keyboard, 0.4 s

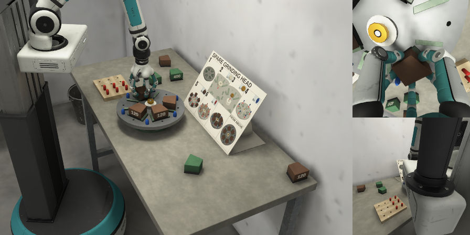R -137 972 1562, 0 100 0, -45 -1 89, 58, tips 0 -37 146, 32 -9 146, 20 31 146, -20 31 147, -33 -10 146. Base. Camera 1082, 1 58 81, 100 -2 0

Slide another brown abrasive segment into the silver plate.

> a2 f1 w3 z2 thumb 0 -13 4 index 17 -5 7 middle 3 16 5 ring -3 17 5 little -18 -6 7 B 0 0 -0.1
